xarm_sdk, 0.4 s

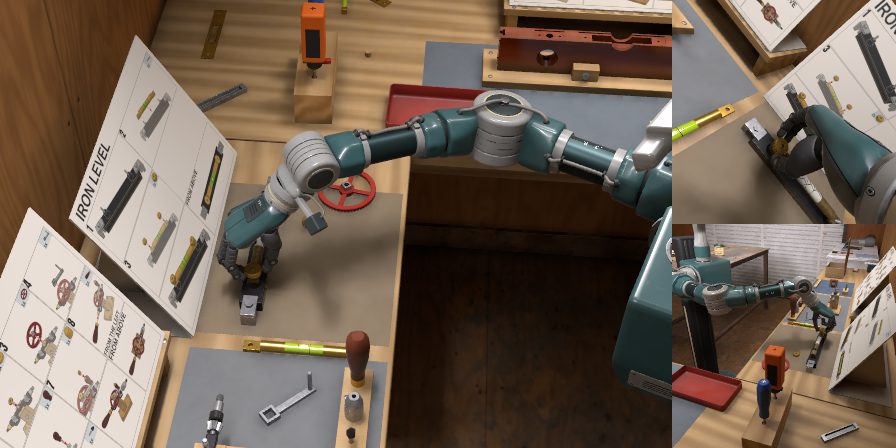R 684 133 60, 0 0 -100, 75 66 0, 27, tips 16 27 124, 24 69 125, 6 68 125, -10 40 61, -21 40 55. Base. Camera 29 1102 1426, 31 -60 -74, -89 -45 -1
arm.set_servo_cartesian([684.1, 133.0, 60.3, 180.0, 0.0, 131.3])
arm.set_gripper_position(238)
arm.move_thumb(16.1, 26.9, 124.5)
arm.move_index(23.6, 69.3, 125.0)
arm.move_middle(6.5, 68.2, 125.5)
arm.move_ring(-9.5, 40.1, 60.9)
arm.move_little(-21.4, 39.9, 54.7)
base.move(0.0, 0.0, 0.0)

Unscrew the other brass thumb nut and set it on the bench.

arm.set_servo_cartesian([684.6, 133.7, 59.5, 179.7, -0.1, 84.2])
arm.set_gripper_position(181)
arm.move_thumb(15.5, 31.0, 124.5)
arm.move_index(23.6, 64.7, 125.3)
arm.move_middle(5.5, 68.5, 125.3)
arm.move_ring(-9.5, 40.1, 65.9)
arm.move_little(-21.4, 38.9, 59.7)
base.move(-0.2, 0.1, 0.0)
